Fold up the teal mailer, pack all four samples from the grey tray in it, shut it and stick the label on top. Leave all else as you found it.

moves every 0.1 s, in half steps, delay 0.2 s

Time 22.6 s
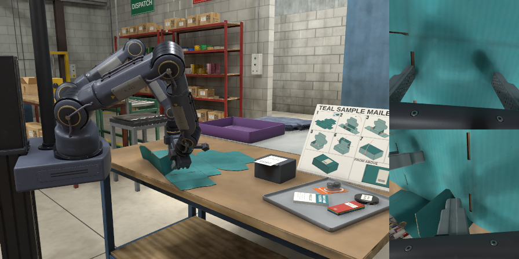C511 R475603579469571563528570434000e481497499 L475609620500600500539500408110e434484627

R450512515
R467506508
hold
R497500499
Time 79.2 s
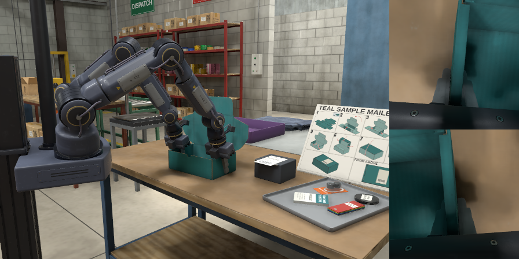C511 R529607573521595523575500434014e477490529 L485607612520595523575500434013e434485581

hold
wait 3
R496498501 L497498503
hold
hold
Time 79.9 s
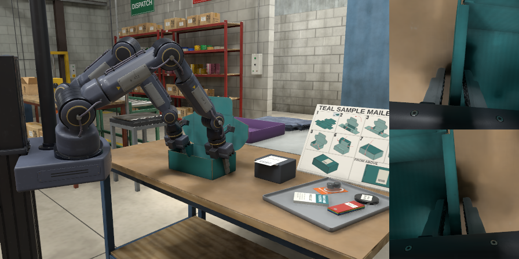C511 R528607574521595523574500433024e477490529 L485607612520595523575500434025e434485582

L496500501
hold
R496494499500500500506 L497494499500500500507
R491466493495500504500 L493462492493500505500
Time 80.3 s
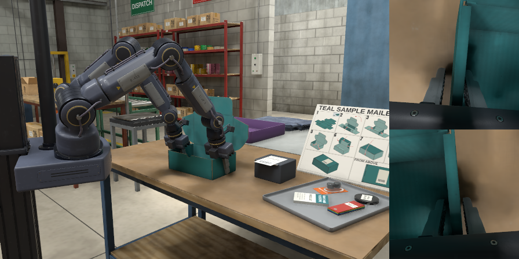C511 R528607574521595523574500433024e477490529 L485607613520595523575500434025e434485582

R485432486489500510511 L485426486487500511511
R482412485486500514500 L479404484484500514500
R481406481486500514504 L477396483484502514513
R480406473488504513500 L470402498488508513500
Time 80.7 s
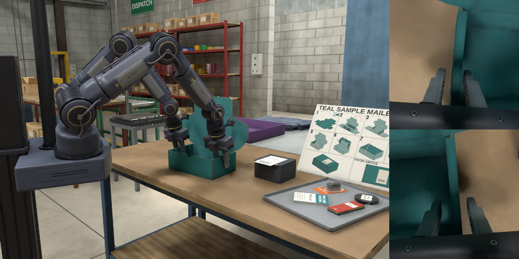C511 R526595571515597517575500433035e472483528 L482594610514598515575500434036e427475588

R481412464487512511504 L459416523491514510500
R484442455492522507500 L450452558494522506500
R487470445497530503504 L446482587497530503500
R489490438499534503500 L444494598501536502500
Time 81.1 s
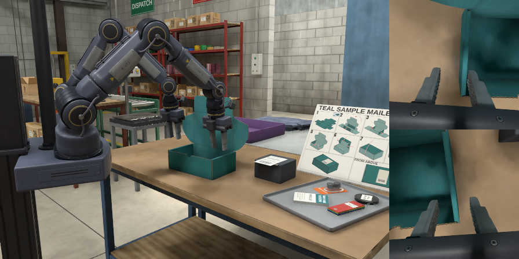C511 R523579564509599508569500427043e465473525 L474577615508599507568499426038e416462600

R489496440498536501504 L443496597502536499500
R491496439500536500500 L442496599500536500500
R490496442500536500504 L446496593500532500500
R492498441500536500500 L465496557500520500500
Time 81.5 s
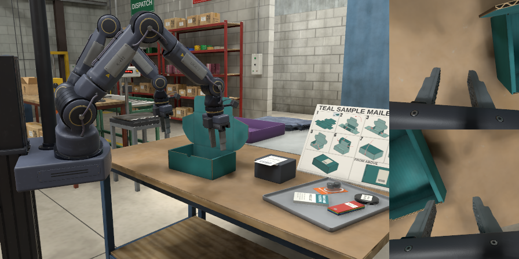C511 R521577551509599505547500412051e461469521 L462577636510599504546499411038e408458618

R491498439500536500504 L486498520
R491496438500536500500 L498498501
R491496439500534500504
R492496441500534500500e490492495
